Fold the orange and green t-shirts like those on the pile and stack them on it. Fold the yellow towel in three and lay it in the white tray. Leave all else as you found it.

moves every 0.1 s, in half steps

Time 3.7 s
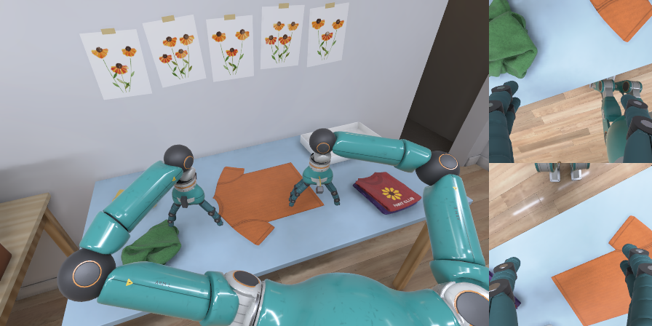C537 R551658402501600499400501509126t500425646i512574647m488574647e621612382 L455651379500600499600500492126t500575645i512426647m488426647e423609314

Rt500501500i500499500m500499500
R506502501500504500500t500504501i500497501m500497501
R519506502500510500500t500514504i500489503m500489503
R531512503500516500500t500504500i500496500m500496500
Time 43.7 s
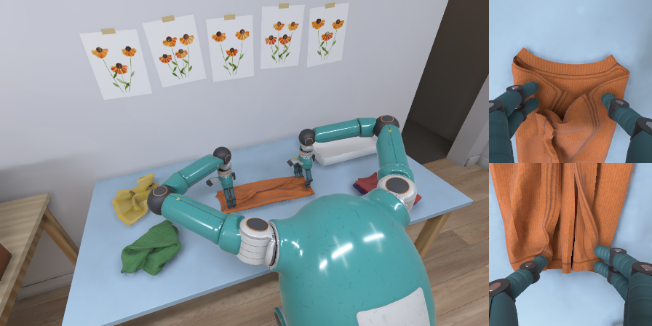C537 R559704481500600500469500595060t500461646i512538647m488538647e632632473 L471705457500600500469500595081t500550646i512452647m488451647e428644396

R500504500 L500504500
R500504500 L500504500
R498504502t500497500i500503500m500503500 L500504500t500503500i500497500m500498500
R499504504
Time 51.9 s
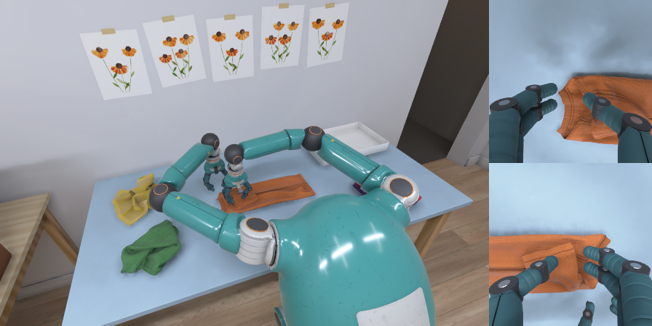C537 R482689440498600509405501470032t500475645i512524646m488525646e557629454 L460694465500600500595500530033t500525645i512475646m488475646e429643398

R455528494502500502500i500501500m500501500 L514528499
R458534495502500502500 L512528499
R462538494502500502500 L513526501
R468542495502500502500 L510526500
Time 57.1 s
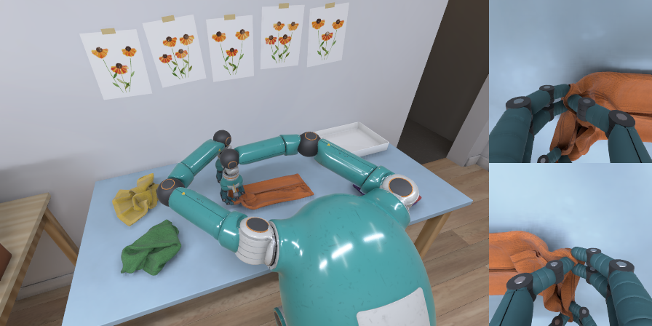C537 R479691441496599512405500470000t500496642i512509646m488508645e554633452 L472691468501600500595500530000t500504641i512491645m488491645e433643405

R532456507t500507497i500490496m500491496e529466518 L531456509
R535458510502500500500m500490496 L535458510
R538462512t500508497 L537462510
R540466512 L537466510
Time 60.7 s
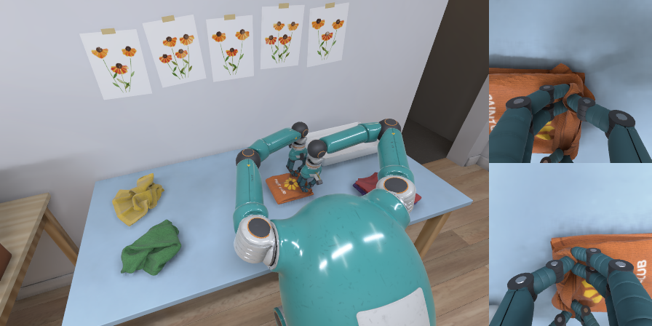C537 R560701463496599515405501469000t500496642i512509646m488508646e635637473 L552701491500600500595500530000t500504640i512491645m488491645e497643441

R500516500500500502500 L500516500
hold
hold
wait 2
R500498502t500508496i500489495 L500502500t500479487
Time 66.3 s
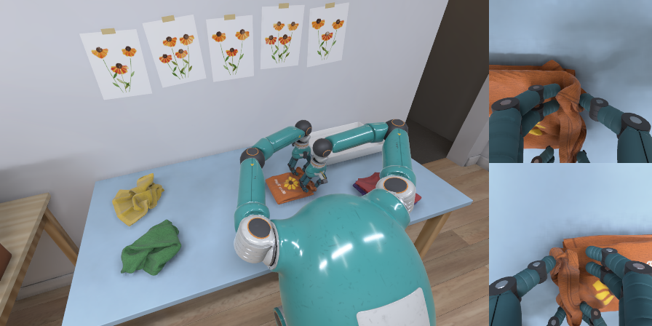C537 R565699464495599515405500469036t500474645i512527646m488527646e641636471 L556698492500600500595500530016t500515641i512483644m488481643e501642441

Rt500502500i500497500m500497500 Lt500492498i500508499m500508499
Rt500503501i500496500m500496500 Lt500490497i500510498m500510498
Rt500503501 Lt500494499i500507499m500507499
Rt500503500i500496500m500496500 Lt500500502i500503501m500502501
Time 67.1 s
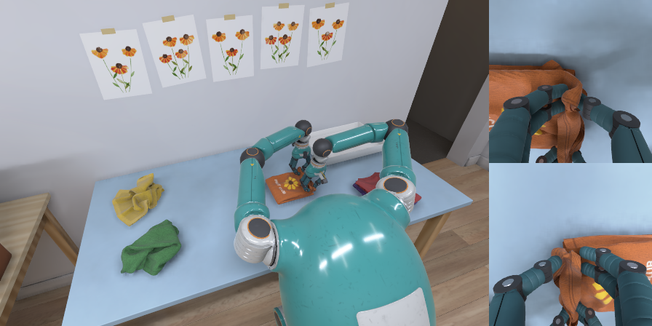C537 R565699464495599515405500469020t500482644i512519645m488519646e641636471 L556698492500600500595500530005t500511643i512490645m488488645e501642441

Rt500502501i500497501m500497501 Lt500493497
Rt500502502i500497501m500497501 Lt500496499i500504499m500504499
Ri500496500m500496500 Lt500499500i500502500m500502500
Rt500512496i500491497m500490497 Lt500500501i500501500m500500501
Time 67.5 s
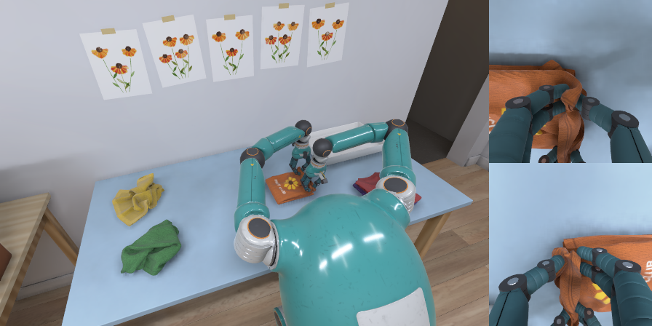C537 R565699464495599515405500469014t500484646i512515646m488515647e641636471 L556698492500600500595500530002t500510643i512490645m488490645e501642441

Rt500524488i500482492m500481492 Lt500497499i500503499m500503499
Rt500531481i500475488m500475488 Lt500487494i500511495m500511495
Rt500524485m500480490 Lt500476486i500520490m500520490
Ri500480491 Lt500474483i500523488m500522489
hold
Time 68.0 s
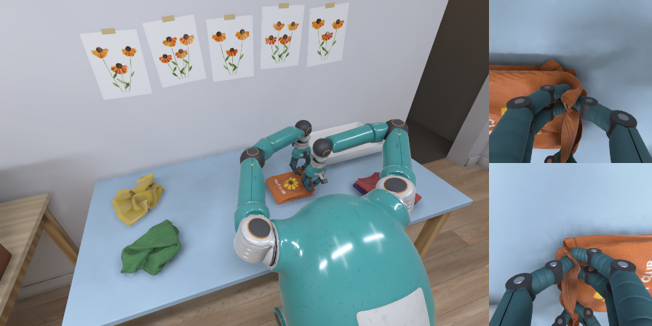C537 R565699464495599515405500469000t500495641i512508644m488505643e641636471 L556698492500600500595500530000t500507643i512492645m488491645e501642441

Lt500475484
Rt500523485i500480490m500482491
hold
hold
Ri500479490
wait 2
R491492498t500524484m500482490 L491492498
R483482496 L480484494
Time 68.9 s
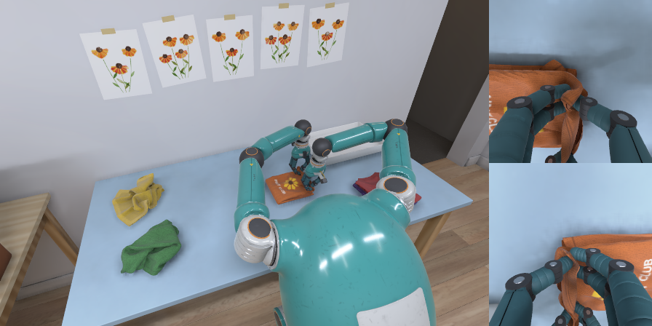C537 R564698464495599515405500469000t500495642i512507644m488504644e640636471 L554697491500600500595500530000t500507642i512492645m488492645e500641441

R472472492 L470476493
R462466488 L465470492
R460464487498500498500 L461464490m500521489
R460464488 L460464488
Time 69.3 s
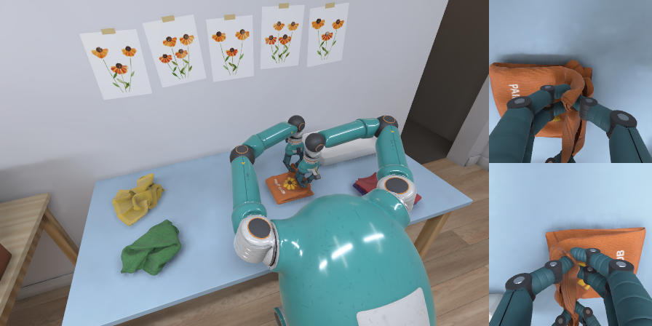C537 R556691461496599514405500469000t500495642i512507644m488504644e631633473 L546690489500600500595500530000t500507642i512492645m488492644e492638440

R459464489e456472504 L460466488
R460462488e455474502 L461466490
R460462488e455482502 L459464491
R460464488498500500500e457480500 L459464491
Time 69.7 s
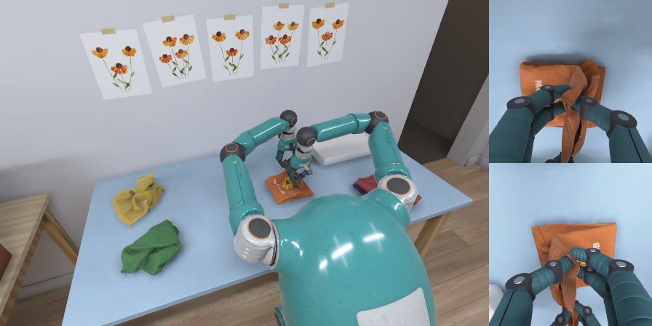C537 R547683459496599514405500469000t500495642i512507644m488504644e621628474 L538683487500600500595500531000t500507642i512492645m488492644e483634438

R461462490 L461462490
R461460490 L463462490
R463462490 L463462492
R463462490 L463460492
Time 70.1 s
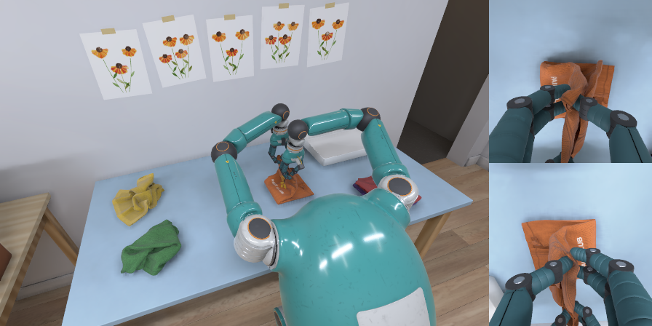C537 R538674457496599513405500470000t500495642i512507644m488504644e612623473 L529674485501600500595499531000t500507642i512492645m488492644e476629435

R463460490 L461460492
R461460490 L461460490
R461462490 L461462490
R459464489 L459464489
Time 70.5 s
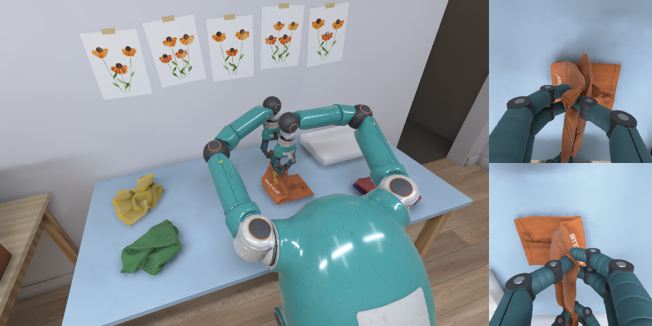C537 R530665455496599513405500470000t500495642i512507644m488504644e603619471 L520665483501600500595499530000t500507642i512492645m488492644e470626432

R456472487 L454472488e468480478
R452480486 L452480486500500502500e468474475
R449490485 L449488485e463480472
R451494482 L449494485e463486474
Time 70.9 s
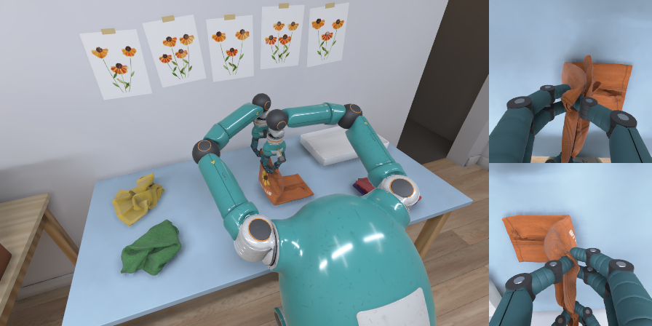C537 R519662452496599513405501469000t500495642i512507644m488504644e592616468 L510662479500600500595500530000t500507642i512492645m488492644e463621426

R460498487 L459498489
R471498490 L472498492
R487500495 L487500495
R496500499
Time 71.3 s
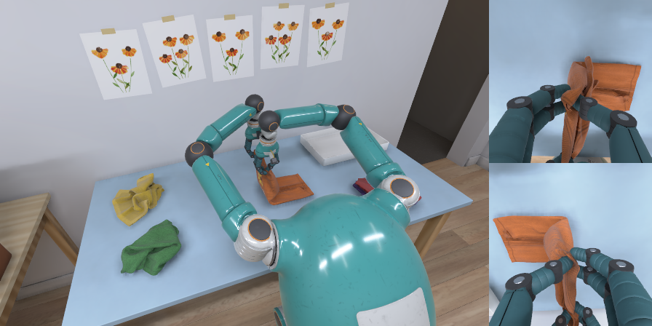C537 R514661450496599513405500470000t500495642i512507644m488504644e586615466 L504661478500600500595500530000t500507642i512492645m488492644e457620423

hold
hold
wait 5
R505506497 L506506499
R513514495500500502500 L511514495498500502500
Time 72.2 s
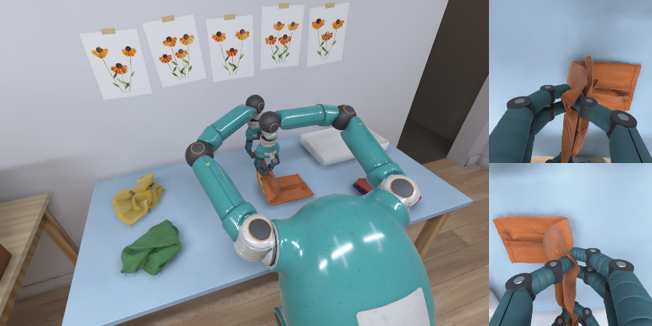C537 R514662449496599513405500469000t500495642i512507644m488504644e586616466 L505662477500600500595500530000t500507642i512492645m488492644e458621423

R521524493499500504500 L519524494
R527530492499500506500e532508513 L527530494499500504500
R531532491 L529532493499500504500
R533532490499500504500 L531532493499500504500
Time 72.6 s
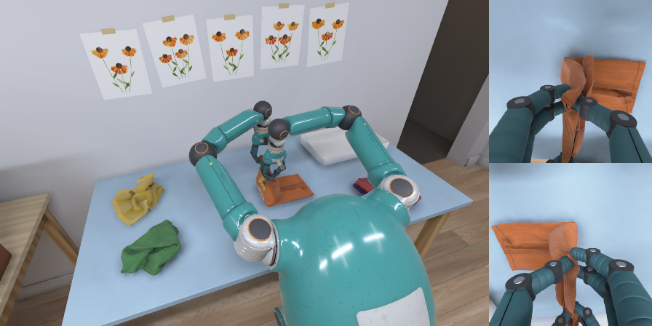C537 R520669448492599513405497469000t500495642i512507644m488504644e592618469 L511669476496600499595504530000t500507642i512492645m488492645e460623425

R531532493499500504500 L532532495499500504500
R532530497499500504500 L532530497497500505500
R532530497499500504500 L532528497
R534530496499500504500 L533530499499500504500
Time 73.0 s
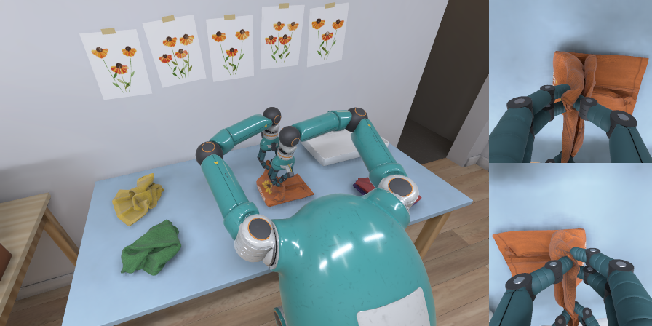C537 R527676447489598513405493469000t500495642i512507644m488504644e600622472 L518675475493600497595507530000t500507642i512492645m488492645e464625429

R532528497497500505500 L534530498499500504500
R533528501497500505500 L534528498499500504500
R533528503499500504500 L533528501499500504500
R534528505499500504500 L534530505499500504500
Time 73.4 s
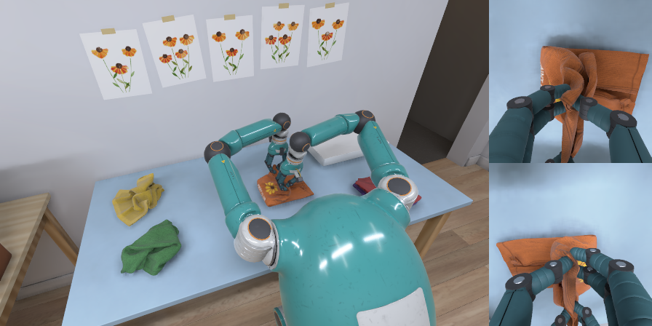C537 R535682447485598512405489470000t500495642i512507644m488504644e609626474 L526682475490599497595511530000t500507642i512492645m488492645e471627432

R534530507499500504500 L533530509497500505500
R533530511499500504500 L531528511497500505500
R532528513497500505500 L532528513499500504500
R530528516497500505500 L532528515499500504500
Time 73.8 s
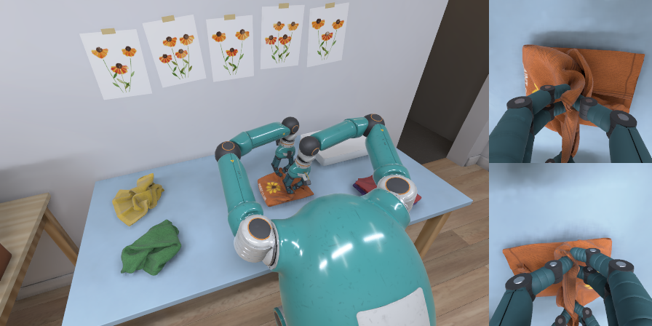C537 R542688449481598510406485470000t500495642i512507644m488504643e619631475 L533688478486599495594515530000t500507642i512492645m488492645e479630436

R531528518499500504500e552512496 L532528515499500506500
R533528517499500504500e554512494 L531528518499500506500
R531526518499500506500 L531526520499500504500
R529526520497500507500 L532526522499500504500
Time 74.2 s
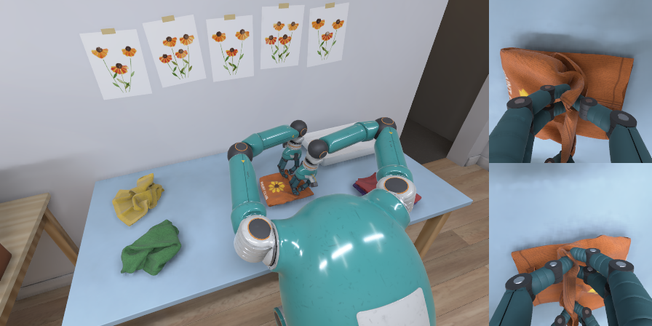C537 R548694453477597509407480470000t500495642i512507644m488504643e631635474 L539694482482598493594519530000t500507642i512492645m488492645e490634439

R530524524 L528526524499500506500
R529522528499500504500 L527524527499500506500
R526522531499500506500 L525522529499500506500
R524520532497500507500 L524520532499500506500
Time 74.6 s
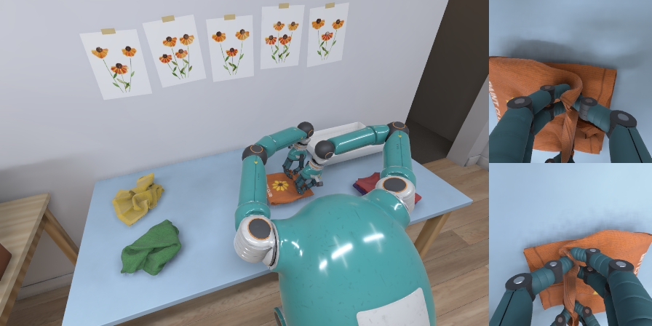C537 R554699459473596508408476470000t500495642i512507644m488504643e642639471 L545699488477597492592524530000t500507642i512492645m488491645e503638441

R518514527 L518516527
R512510518 L512510518500500502500
R504506509500500502500 L504506509
R501502504
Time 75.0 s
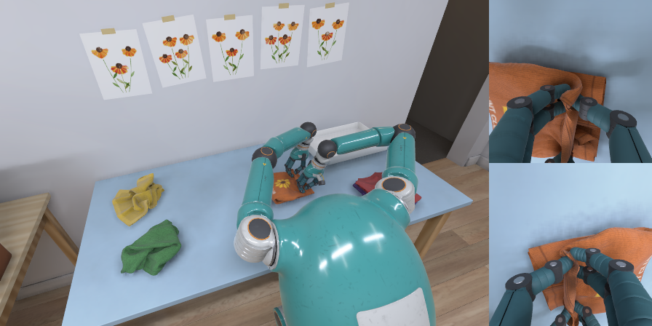C537 R557701462471595507408474470000t500495642i512507644m488504643e648640468 L547701491476597492592526530000t500507642i512492645m488491645e512641440

hold
hold
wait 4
R502502502498500498500 L504500501
R507504503 L509502502
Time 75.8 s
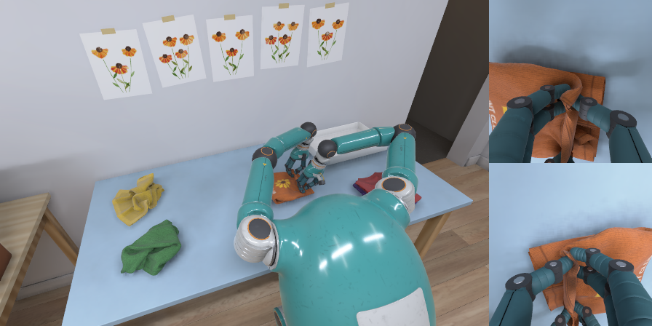C537 R557702463471596506408474471000t500495642i512507644m488504643e648640468 L548701491476597492592525530000t500507642i512492645m488491645e512641440

R509504502499500496500 L509502504
R506502501t500524484 L509502502500500498500
R507500503501500496500t500516490i500486493m500489494 L507500503501500496500t500483490i500515492m500515493
R509500502501500496500t500501499i500498499m500501500 L507500503501500496500t500498499i500502499m500502499
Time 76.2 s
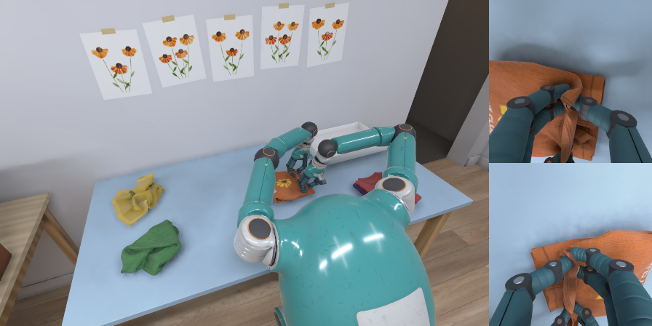C537 R559702463474596507407477470000t500494642i512507644m488504644e648640468 L550701492478597493593524530000t500507642i512492645m488491645e514641440

R509500502501500494500t500484503i500513502m500517503 L509498502501500494500t500515503i500487502m500488502
R509500502502500491500t500488504i500509502m500512503 L509500504502500491500t500511503i500491501m500492502
R507500503504500491500t500481503i500517502m500520502 L507500505504500491500t500519503i500483501m500483502
R505500503504500491500t500493501i500506501m500507501 L507502503504500491500t500506501i500494500m500494500
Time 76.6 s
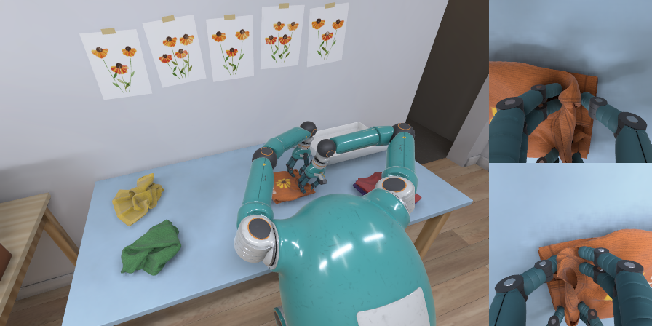C537 R561702464480598508406483470026t500478646i512520647m488521647e647640469 L552701492483598495594517530028t500523646i512478646m488478647e512641440

R505504503503500493500t500489500i500511500m500511500 L506504501503500493500t500510500i500490500m500490500
R505506503501500496500t500492500i500508500m500507500 L504506501501500496500t500507500i500493500m500493500
R502508502 L502508502
R500510500m500503500 L500510500
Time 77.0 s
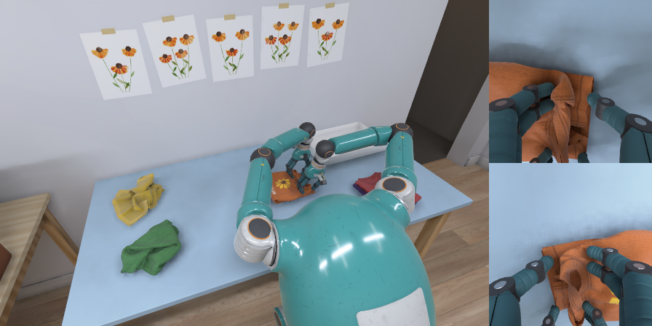C537 R561703464483598509406486470042t500469646i512529647m488529647e645640469 L552703493486599495594515530042t500531646i512471646m488471647e510642441

L500508500
Ri500501500
Lm500498500
hold
R500502500
hold
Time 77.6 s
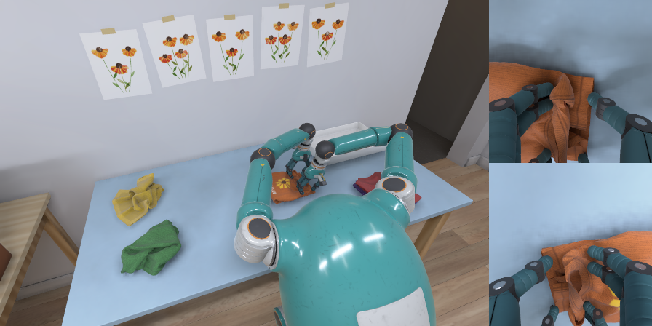C537 R561704464483598509406486470044t500469646i512530647m488529647e645640470 L552703493486599495594515530044t500531646i512471646m488470647e510642441

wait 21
L500502500
R500504500 L500504500
R498508500 L500506500
R498508500 L498506500
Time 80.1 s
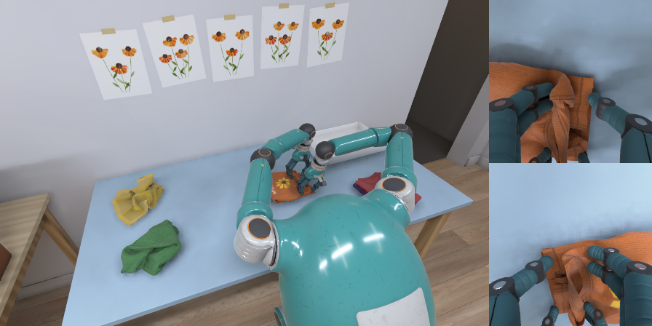C537 R561705464483598509406486470043t500469645i512530647m488529647e645641470 L552704493486599495594515530044t500531646i512471646m488470647e510643441

R498508500m500501500 L498506500
hold
L500506500i500499500
L498508500t500500499
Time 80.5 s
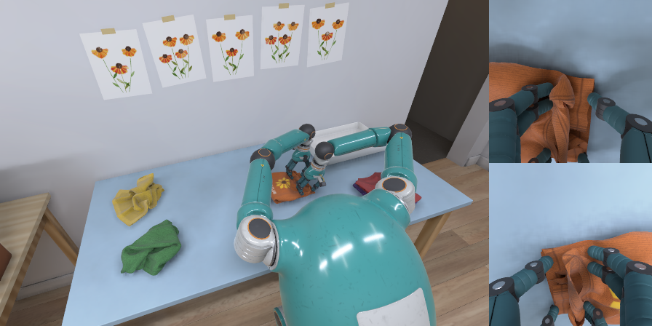C537 R561705464483598510406487470044t500469645i512530647m488530647e645641470 L552705493486599496594514530043t500531646i512470646m488470647e510643441

Rm500501500 Lm500500499
Rt500500501i500499500m500500501 Lt500499500m500501500
R498508500t500505499i500496499m500496499 L498508498t500495500i500503500m500503500
R496508499t500514496i500489497m500489497 L496508499t500485497i500511498m500511498
R494506499t500525491i500480494m500480494 L494508499t500475491i500520495m500520495
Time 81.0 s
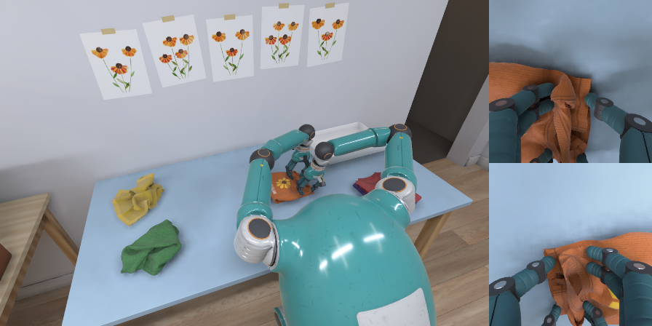C537 R561705464483598509406487470034t500474644i512526646m488526646e644641470 L552705492486599496594515530034t500525644i512474646m488473646e509643441

R494504499t500530487i500475492m500475492 L493508497t500470486i500526491m500526491
R496504499t500524490i500479493m500479493 Lt500477490i500521493m500522493
R496504499t500511497i500489498m500487497 L496506499t500490497i500512497m500513497
R496506499t500506500i500493500m500492499 L496506499t500495500i500507499m500508499
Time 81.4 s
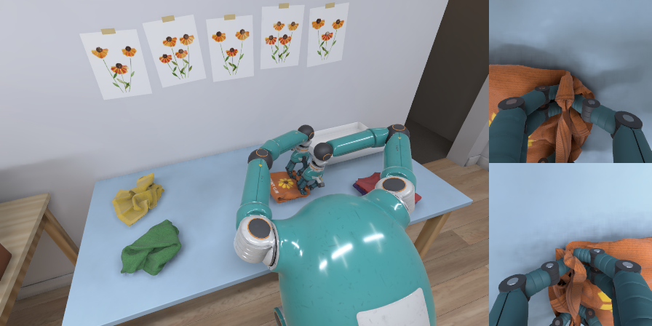C537 R560706464483598509406486470001t500493638i512511642m488512642e643642471 L551705492486599496594515530004t500508639i512487643m488486643e508643441

R496506499t500501501i500497500m500495500 L494508499t500498501i500505500m500506500
R496506499t500501501i500497500m500496500 L493508497t500496500i500505499m500506499
R494506499t500499502i500499501m500498501 L493508497t500497500i500504500m500504500
R493506497t500505499i500495499m500495499 L493510497t500489495i500509497m500510497
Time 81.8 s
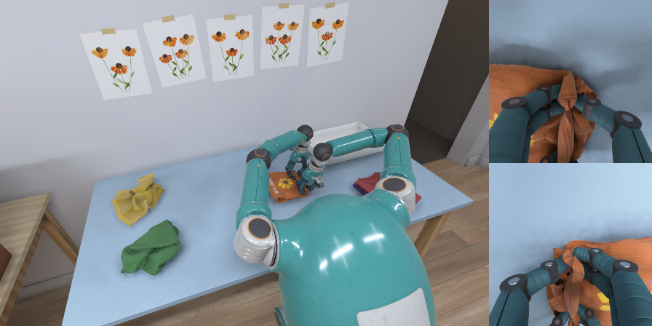C537 R559706464482598509406486470003t500490642i512510644m488510644e643642471 L550705492486599496594514530005t500510642i512489644m488488644e506643441

R493506497 L493510497t500488495
R493508497t500514494i500489495m500489496 L494508499t500479489i500516493m500517493
R494506499t500515493i500488495m500488495 L492508500t500477487i500518491m500519491
R494506499t500522488i500481491m500482492 L491508498t500476486i500520491m500520491
